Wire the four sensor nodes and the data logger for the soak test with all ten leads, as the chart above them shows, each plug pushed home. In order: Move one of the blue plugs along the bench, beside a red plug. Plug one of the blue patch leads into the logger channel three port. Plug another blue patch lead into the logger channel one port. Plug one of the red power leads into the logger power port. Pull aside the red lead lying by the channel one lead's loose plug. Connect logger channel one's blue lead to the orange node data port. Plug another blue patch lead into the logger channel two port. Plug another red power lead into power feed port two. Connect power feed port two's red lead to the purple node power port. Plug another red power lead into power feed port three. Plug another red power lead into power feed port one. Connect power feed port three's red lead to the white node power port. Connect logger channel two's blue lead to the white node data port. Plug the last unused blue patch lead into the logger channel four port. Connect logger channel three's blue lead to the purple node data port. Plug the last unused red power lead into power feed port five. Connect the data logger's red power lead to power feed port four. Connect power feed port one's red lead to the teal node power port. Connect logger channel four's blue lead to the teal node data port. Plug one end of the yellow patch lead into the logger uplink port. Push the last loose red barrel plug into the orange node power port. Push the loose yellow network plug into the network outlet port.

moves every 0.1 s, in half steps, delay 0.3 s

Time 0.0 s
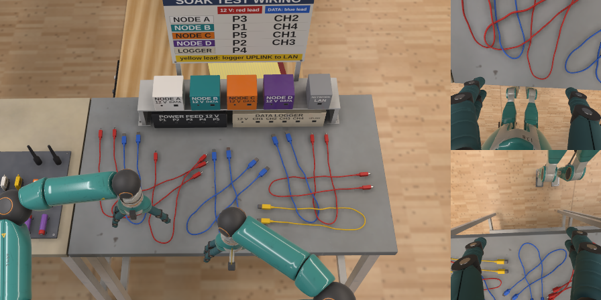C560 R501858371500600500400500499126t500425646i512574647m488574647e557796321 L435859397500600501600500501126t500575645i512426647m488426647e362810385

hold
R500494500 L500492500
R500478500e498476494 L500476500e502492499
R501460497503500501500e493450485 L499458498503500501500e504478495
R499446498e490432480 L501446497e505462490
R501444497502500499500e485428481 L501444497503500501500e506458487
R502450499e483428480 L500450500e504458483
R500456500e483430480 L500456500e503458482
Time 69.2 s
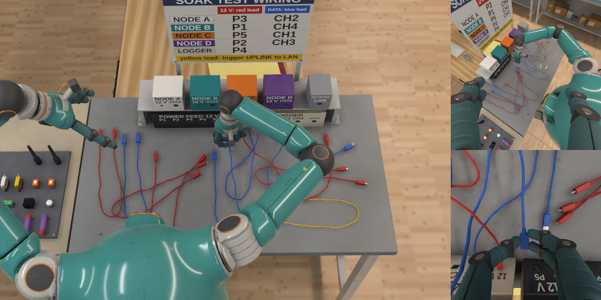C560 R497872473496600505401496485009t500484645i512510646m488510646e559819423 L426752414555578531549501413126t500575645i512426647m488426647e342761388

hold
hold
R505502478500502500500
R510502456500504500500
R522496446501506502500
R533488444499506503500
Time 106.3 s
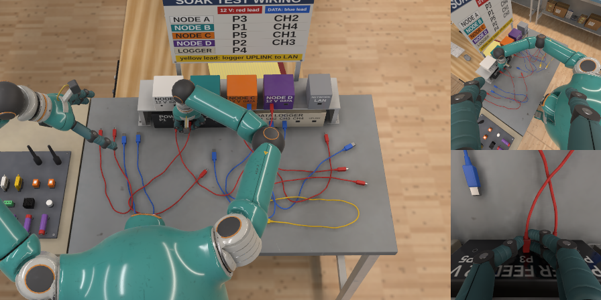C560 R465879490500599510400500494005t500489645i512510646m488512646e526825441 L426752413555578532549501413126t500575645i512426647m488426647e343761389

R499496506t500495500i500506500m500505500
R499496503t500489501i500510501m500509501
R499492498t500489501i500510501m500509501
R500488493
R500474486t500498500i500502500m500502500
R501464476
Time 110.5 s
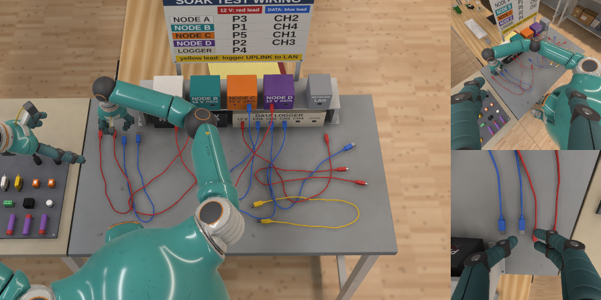C560 R405871485497600505401497487026t500478646i512521647m488521647e478821454 L405752401544578545572501430126t500575645i512426647m488426647e332761354

hold
hold
hold
hold
R500518496
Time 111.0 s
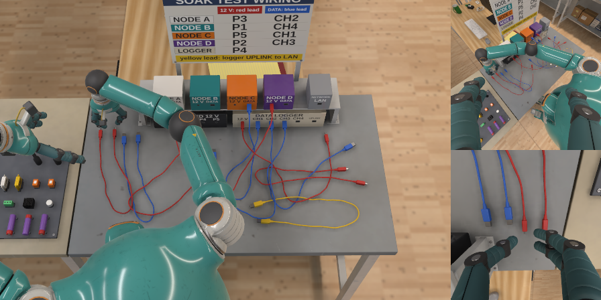C560 R400872491496600505400496492026t500478646i512521647m488521647e467820452 L405752401544578545572501430126t500575645i512426647m488426647e332761354

R501538490500502500500
R500552488
R500554493
R500546496 L500500500
R502532499
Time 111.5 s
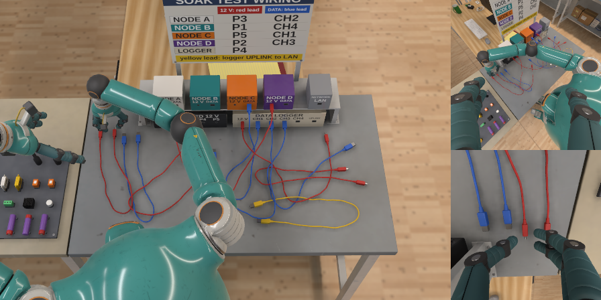C560 R400878489496600505400496493026t500478646i512521647m488521647e468823452 L405752401544578545572501430126t500575645i512426647m488426647e332761354

R500514500
R500508500
hold
hold
R499506498498500501500t500504501i500494500m500495500
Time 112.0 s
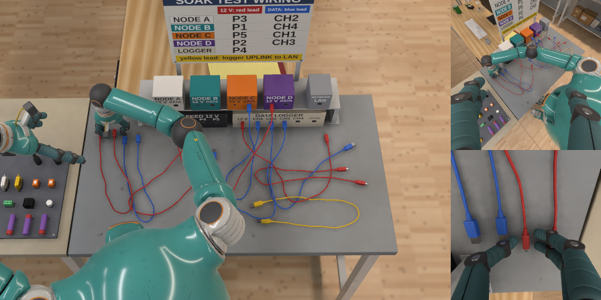C560 R400885489496600506400497493025t500479645i512521647m488521647e469828451 L405752401544578545572501430126t500575645i512426647m488426647e332761354

hold
Rt500504500i500494500m500495500
R497508499t500506500i500494500m500495500
Ri500494500m500495500
Rt500506500i500494500m500495500
Rt500506500i500494500m500495500
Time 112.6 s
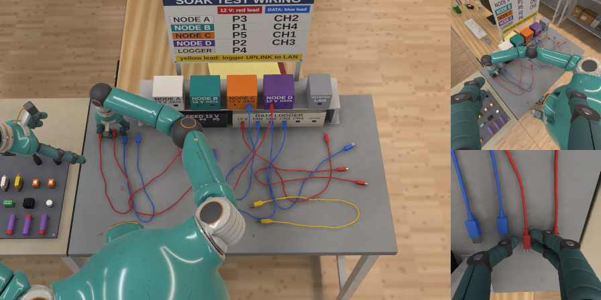C560 R400885489497600505400497493017t500481646i512515647m488516647e468828451 L405752401544578545571501430126t500575645i512426647m488426647e332761354

Rt500501500i500494500m500495500
Rt500504498i500497498m500498499
Rt500510496i500494496m500495497
Rt500516493i500491495m500492496
Rt500516494i500490496m500491496
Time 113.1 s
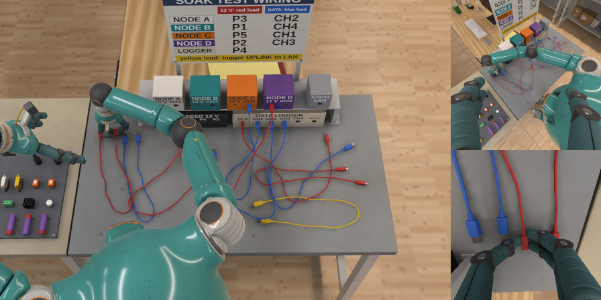C560 R400885489496600505400497493009t500484646i512508648m488510647e468828451 L405752401544578545572501430126t500575645i512426647m488426647e332761354

Rt500514494i500490496
Rm500491496
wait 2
R499486498t500520490i500485492m500486493
R499462498t500525487i500481490m500482491e504474507
R502440499t500522488i500483491m500484492
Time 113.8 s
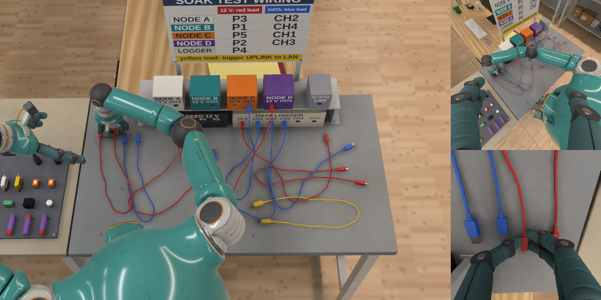C560 R400886489496600505400497493006t500486645i512508646m488509646e468828451 L405752401544578545572501430126t500575645i512426647m488426647e332761354

R508436497t500517492i500487494m500488495
R514454496
R520472494
R533488489
R551490484
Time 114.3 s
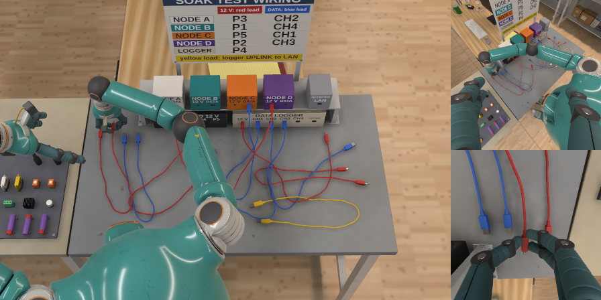C560 R401875488496600505400496493005t500487645i512508646m488509646e470822452 L405752401544578545571501430126t500575645i512426647m488426647e332761354

R573492477
R591496471497502499500
R604500465t500518491i500485493m500486493
R608500465t500521490i500483492m500484493
R596502472t500523488i500482491m500482492
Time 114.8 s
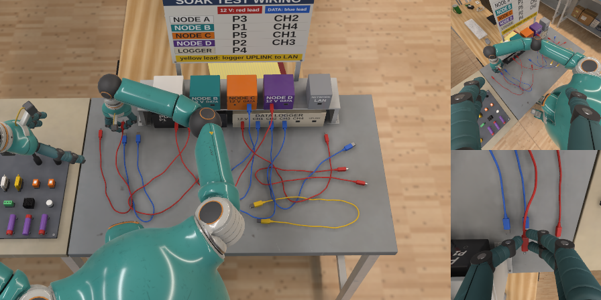C560 R412870484496600506400496493005t500487645i512508646m488510646e485822455 L405752401544578545571501430126t500575645i512426647m488426647e332761354

R578508484t500524487i500481490m500482491
R549522507
R528532525t500519491i500485493m500486493
R513534532t500517492i500486494m500487494
R504528528e494504502
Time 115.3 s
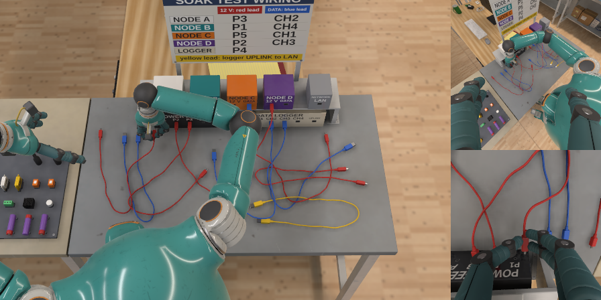C560 R438870477496600505400496494004t500487644i512508646m488509646e512823453 L405752401544578545571501430126t500575645i512426647m488426647e332761354

R499516517
hold
hold
hold
hold
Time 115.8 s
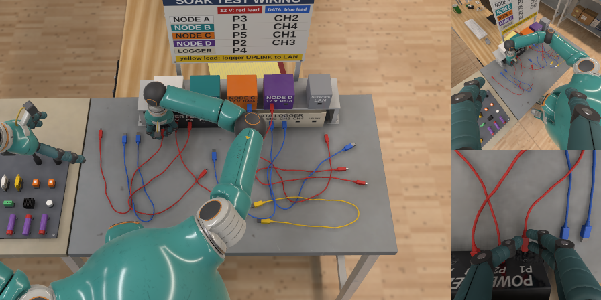C560 R442877483496600504400496494005t500487645i512508646m488510646e514824453 L405752401544578545572501430126t500575645i512426647m488426647e332761354

R500504512500498500500
R499506522502496499500
R499504524502496499500
R500502519
R500500514
R499500513504500500500
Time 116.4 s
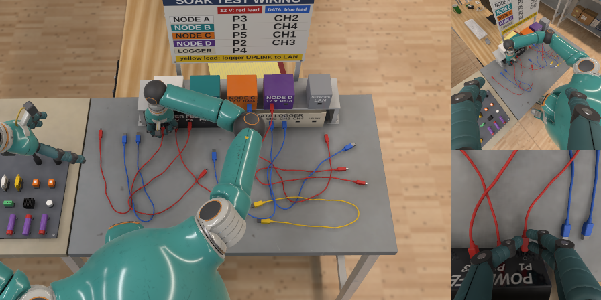C560 R442878486496600505400497492005t500487645i512508646m488510646e513825453 L405752401544578545572501430126t500575645i512426647m488426647e332761354

R500500514509500499500t500518491i500485493m500486494
R501500516510500501500t500521490i500483492m500484493
R501498521t500523488i500481490m500482491
R501498523t500524487i500480490
R501498523
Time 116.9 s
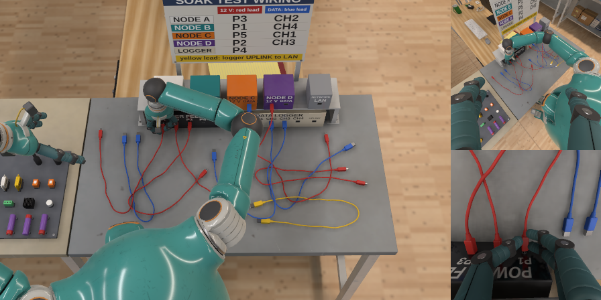C560 R442879489497600507400498491005t500487645i512508646m488510646e512825453 L405752401544578545572501430126t500575645i512426647m488426647e332761354

hold
hold
hold
R500500512i500481490
R500498507t500516492i500488494m500488494
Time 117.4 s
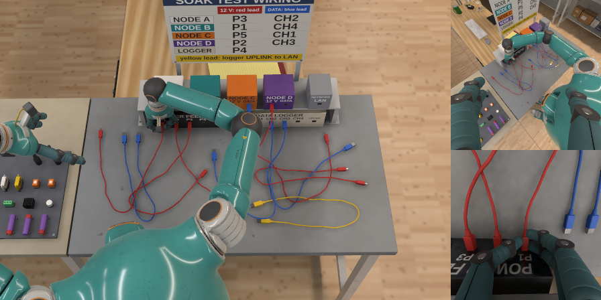C560 R442878490497600508400497491004t500487644i512508646m488510646e511825453 L405752401544578545571501430126t500575645i512426647m488426647e332761354

R499498503t500502498i500502498m500501498
R500494500t500492500i500511500m500510500
R500484496t500491501i500512501m500511501
R501472490t500490501i500512501
R504466481500502500500t500496501i500505501m500504501
R513464468500508500500i500501500m500501500
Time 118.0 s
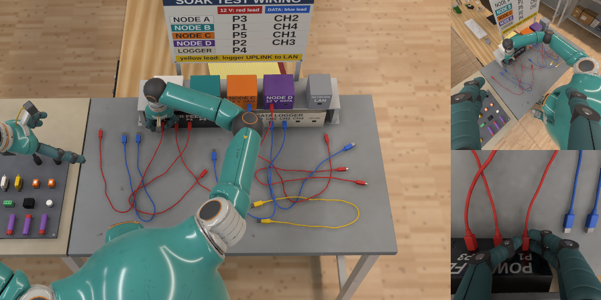C560 R442878490497599509400497491014t500484644i512514646m488515646e512824453 L405752402544578545572501430126t500575645i512426647m488426647e332761354

R531474455497518499500t500501500
R552488444496530500500t500501500
R571498429496542500500
R582502420496548500500e589476465
R585504418494550502500
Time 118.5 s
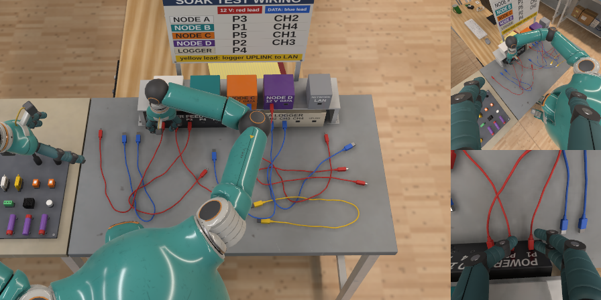C560 R447870481497600509400497501026t500478645i512521647m488521647e517821452 L405752401544578545571500430126t500575645i512426647m488426647e332761354

R585506418494550502500
R574508427494546502500
R561508440494538502500
R546506457496528500500
R531506471498518501500
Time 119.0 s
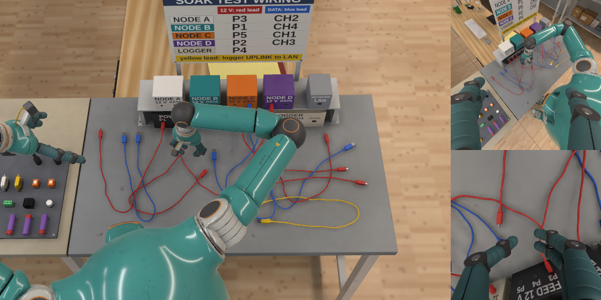C560 R469871460499600507410496544025t500478645i512521646m488521647e540814442 L405752401544578545571501430126t500575645i512426647m488426647e332761354

R515504486498508501500
hold
R500500500
hold
hold
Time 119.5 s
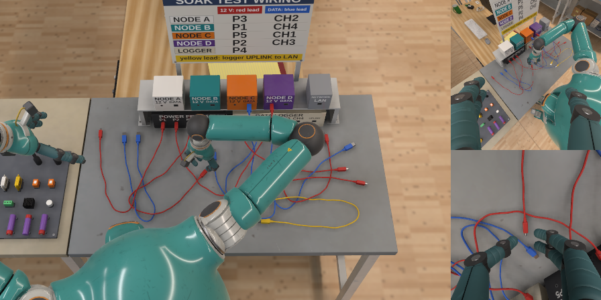C560 R478872451499600505420496561025t500478645i512521646m488521647e551806432 L405752401544578545571501430126t500575645i512426647m488426647e332761354

R499518503
R499538503
R498548501
R498548501
R500538500
R499530498
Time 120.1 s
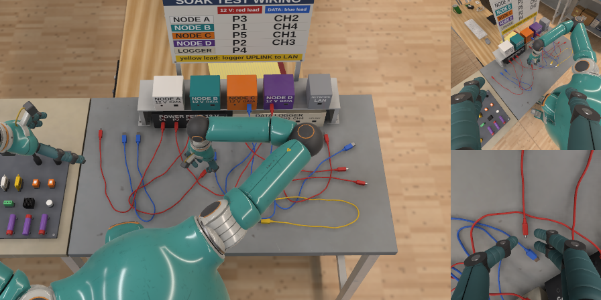C560 R477876451500600505420497560025t500478645i512521646m488521647e550808433 L405752401544578545572501430126t500575645i512426647m488426647e332761354

R497520495
R496514493
hold
hold
Rt500499501
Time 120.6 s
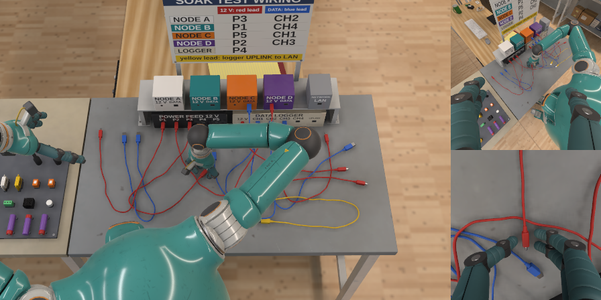C560 R477886451500600505420497560025t500479645i512521646m488521647e550814434 L405752401544578545572501430126t500575645i512426647m488426647e332761354

R499506498
Rt500502501i500496500m500496500
Rt500503501i500495500m500495500
Rt500504501m500495500
Rt500504500i500495500m500495500
Rt500505500i500495500m500495500
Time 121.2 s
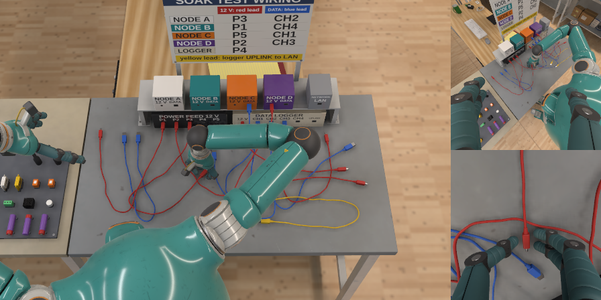C560 R477886450500600505420497560022t500480645i512519646m488519647e549814434 L405752401544578545571501430126t500575645i512426647m488426647e332761354

R496508500t500505500i500495500m500495500
Rt500505500i500495500m500495500
Rt500505500i500495500m500495500
Rt500501500i500495500m500494500
Rt500503499i500498499m500498499
